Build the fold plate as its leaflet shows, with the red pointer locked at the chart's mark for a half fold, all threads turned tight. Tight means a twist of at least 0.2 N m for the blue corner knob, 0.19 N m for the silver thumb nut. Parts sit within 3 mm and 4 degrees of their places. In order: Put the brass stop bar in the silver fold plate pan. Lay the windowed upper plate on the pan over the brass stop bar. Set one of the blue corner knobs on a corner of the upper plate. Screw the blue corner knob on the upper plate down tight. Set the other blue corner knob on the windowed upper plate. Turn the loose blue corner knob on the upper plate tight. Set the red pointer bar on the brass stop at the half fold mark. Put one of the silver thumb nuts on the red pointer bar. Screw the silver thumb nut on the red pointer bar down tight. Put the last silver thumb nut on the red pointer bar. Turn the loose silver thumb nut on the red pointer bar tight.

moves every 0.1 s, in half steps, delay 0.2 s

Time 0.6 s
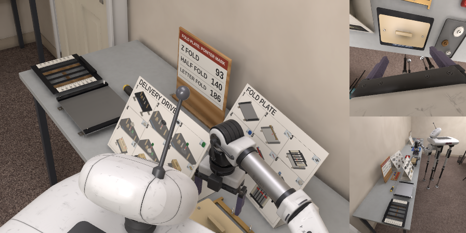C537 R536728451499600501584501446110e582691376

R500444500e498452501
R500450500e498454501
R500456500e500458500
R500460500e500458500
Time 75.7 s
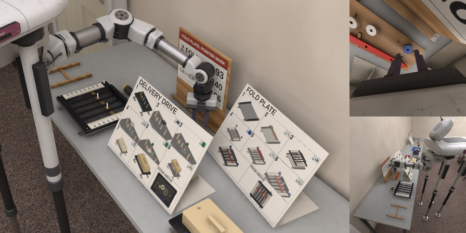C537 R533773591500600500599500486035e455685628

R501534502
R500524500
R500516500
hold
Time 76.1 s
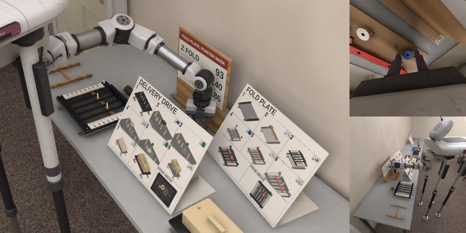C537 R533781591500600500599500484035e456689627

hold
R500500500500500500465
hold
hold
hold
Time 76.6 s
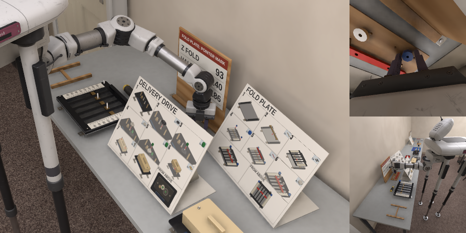C537 R533782591501600500599499484035e456690627

hold
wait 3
R500486500
R500468500
R498442501500498500500
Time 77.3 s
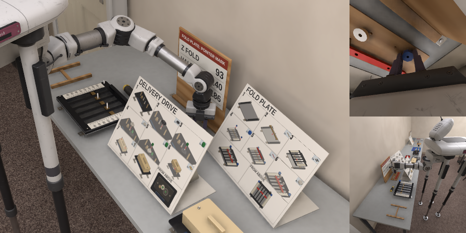C537 R533782591500600500599499484028e456690627

R493426504500492500500
R477434517500472500500
R461456530500448500500
R442480544498424501500
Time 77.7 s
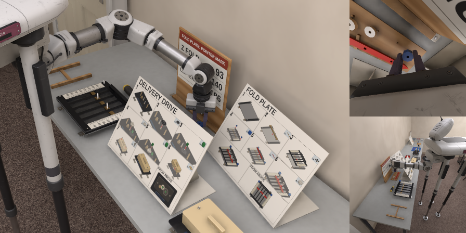C537 R532770592501600500599499489028e453682630

R430494551499406503500
R422502557501398502500
R420502558500394500500
R419502561500394500500
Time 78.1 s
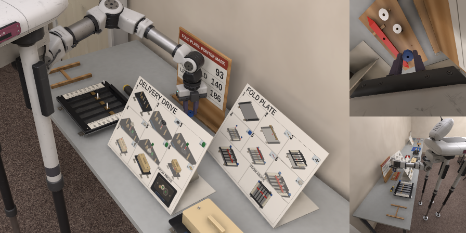C537 R520766601500600500589500545028e441675639

R419502561498394501500
R420502558498394501500
R420502558500392500500
R420502558501392502500e431464514
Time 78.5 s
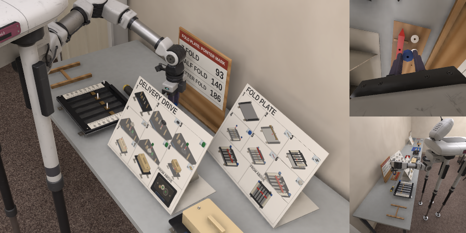C537 R505766613501600500542500591028e428671645

R421500560500394500500
R420502558500394500500e415492518
R418502559498394501500e409502517
R418502559498394501500e416492508
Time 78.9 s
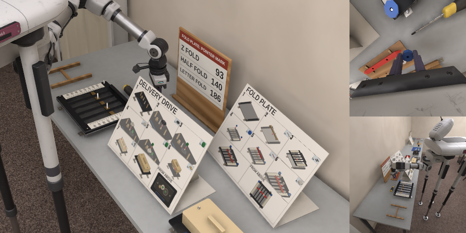C537 R489766625501600500466500594028e413664649

R418502559500394500500e411504507
R420500558501394502500e412508504
R420502558500394500500e418498496
R421502560500394500500e425492490
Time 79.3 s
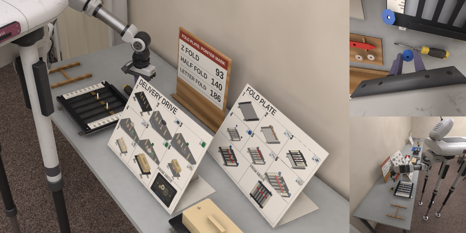C537 R472766638501600500410501544028e393664652

R418502559500394500500e416512490
R418502559500394500500e416512488
R420502558500396500500e430498483
R426502553499402503500e445488482
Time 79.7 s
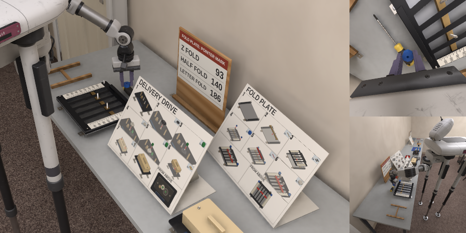C537 R453767652501600500408501460028e371665650

R435500548498414501500
R450500538500434500500
R464500526501452502500
R475500518501466502500
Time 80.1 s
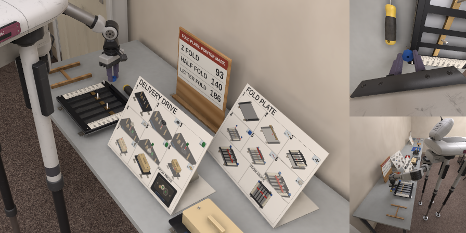C537 R440767662501600499448500415028e363663648

R482500514500476500500
hold
hold
R500500500500500500500
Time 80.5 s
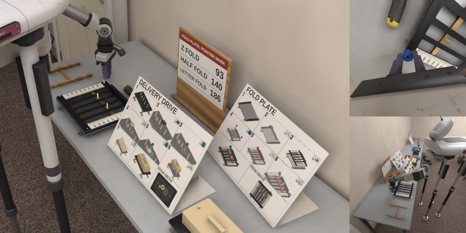C537 R434767667500600500475500403028e359662646

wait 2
R497502499
R496504500
R492506502
R490508503
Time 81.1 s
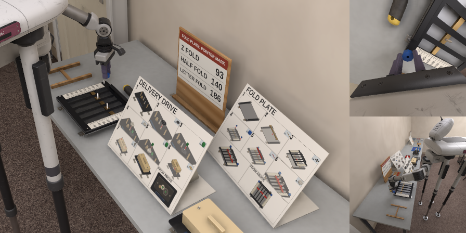C537 R434767667500600500475500403028e359662646

R490508503
R492508502
R492508502
R494510501
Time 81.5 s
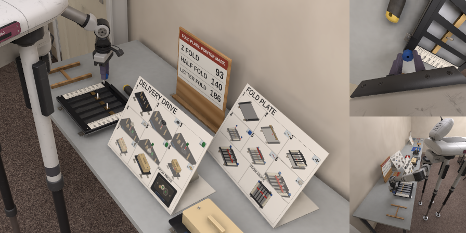C537 R432769667501600499475500403028e357663645

R496512500
R500512500
R500510500
R500510500
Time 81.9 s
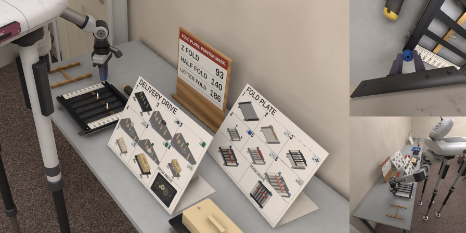C537 R431771668501600500475500403028e357664646

R500510500
R500508500
R500504500
hold
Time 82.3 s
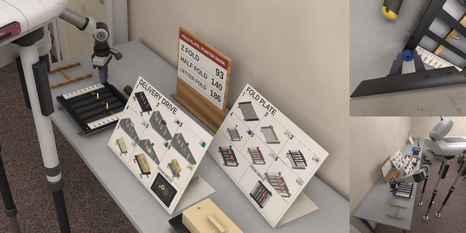C537 R431773668501600500475500403028e357665646

hold
R500502500500548500500
R500502500500598500500
R500502500502622499500
R500502500502624499500
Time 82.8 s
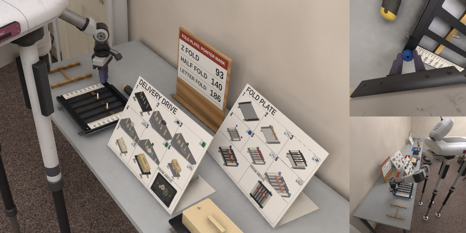C537 R431773667500600499463500407027e357666646

R500502500500624500500
R501502502500624500500
R501502502499624498500
R501502502499624498500
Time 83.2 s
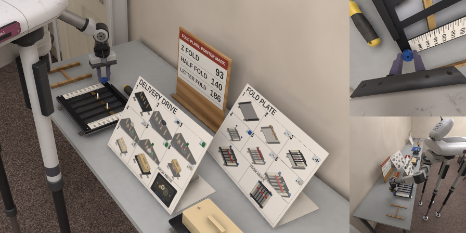C537 R431773667500600500402500479027e356668646

R501502502499624498500
R501502502499624498500
R501502502499624498500
R503502501499626498500
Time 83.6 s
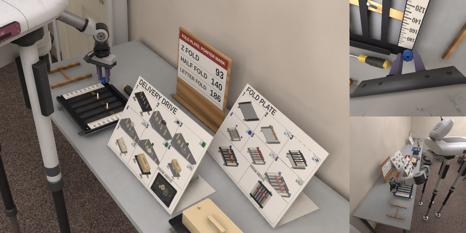C537 R430773667500600499416500554027e355670646

R503502501499626498500
R502502499499624498500
R502502499499624498500
R502502499498624501500
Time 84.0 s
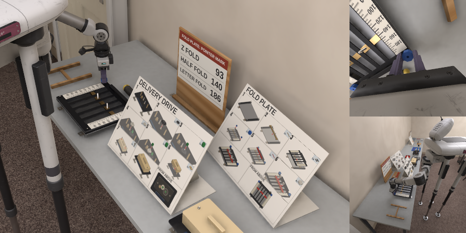C537 R430773668500600500490500599027e354671646

R502502499498624501500
R502502499500624500500
R502502499498624501500
R502502499498624501500
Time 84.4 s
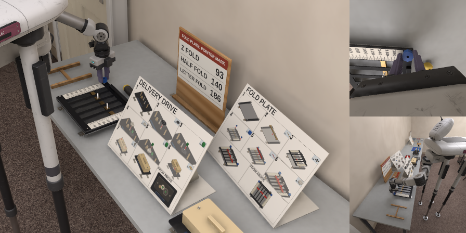C537 R430773668500600500571500571027e353672646

R501502497500624500500
R501502497500624500500
R501502497498624501500
R499502498498618501510
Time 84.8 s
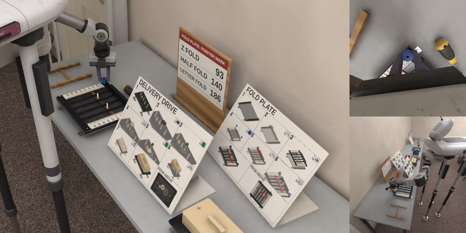C537 R431774668500600500599500489027e353673646

R499502498500586500508
R499502498500550500500
hold
R500500500500506500500
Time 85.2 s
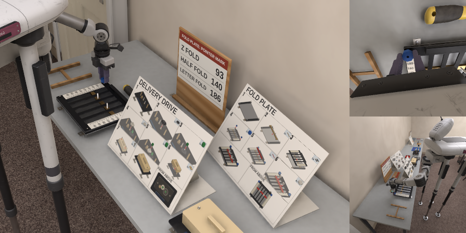C537 R431774668501600500562500422027e352674646

hold
hold
hold
hold
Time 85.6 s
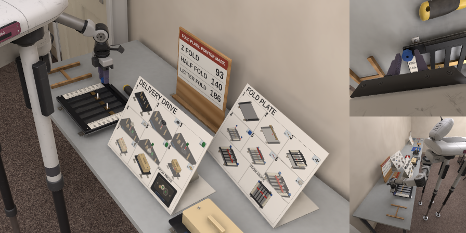C537 R431774667501600500555500416035e352674646

R500500500500454500500
R500500500500406500500
R500500500500384500500
R500500500500384500500
R500500500500384500500
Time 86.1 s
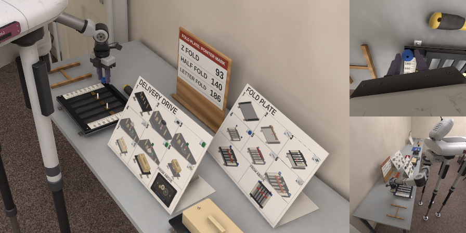C537 R431774667500600500590500456035e353674646

R500502500500384500500
R500502500500384500500
R500500500500382500500
R500500500500382500500
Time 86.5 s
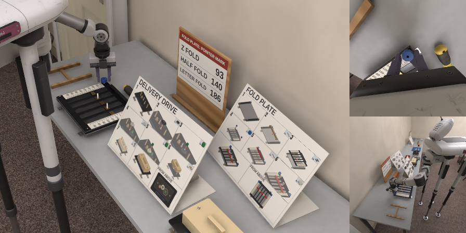C537 R431774667500600500593500537035e353673646

R500500500500384500500
R500502500500384500500
R500502500500384500500
R500500500500384500500
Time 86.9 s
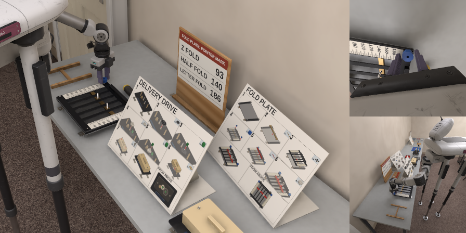C537 R431774668500600500544500590035e354672646

R500500500500384500500e497502499
R500500500500382500500
R500502500500382500500
R501500502500384500500
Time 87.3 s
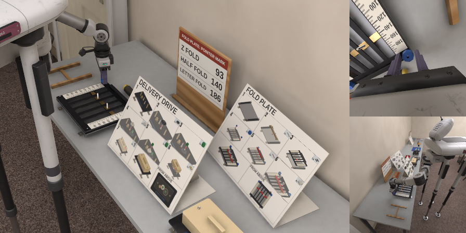C537 R431774667500600499462501592035e354672646

R500500500500384500500
R500500500500384500500
R500502500500384500500
R500502500500384500500
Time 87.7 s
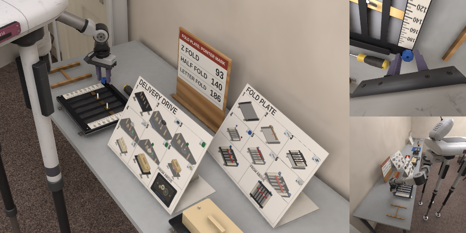C537 R431774668501600499405501533035e354671646

R500500500501384502500
R500500500501384502500
R502500499500382500500
R502500499500382500500
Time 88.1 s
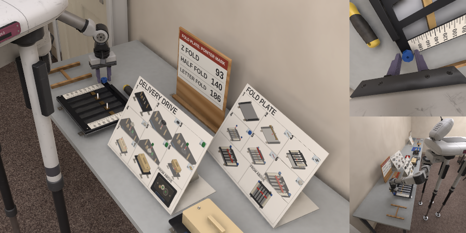C537 R431774668501600500413500452035e356669646

R500500500500390500465
R500502500500420500500
R500502500500452500500e500500500
R500500500500478500500
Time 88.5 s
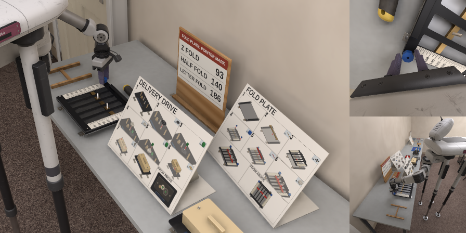C537 R431775668501600500474500403035e357667646

hold
hold
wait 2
R500500500500548500500
R500500500500594500500
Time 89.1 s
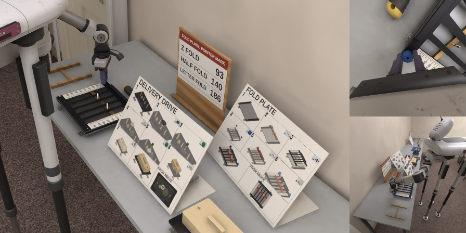C537 R431775667501600500489500401028e357667647

R498500501500616500500
R498500501500616500500
R498500501500618500500
R500500500500618500500
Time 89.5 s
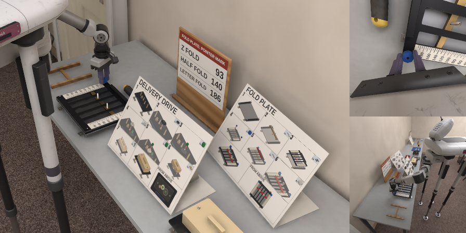C537 R431775667501600500439500420027e356668646

R501500502500616500500
R501500502500616500500
R501500502500618500500
R501500502500618500500
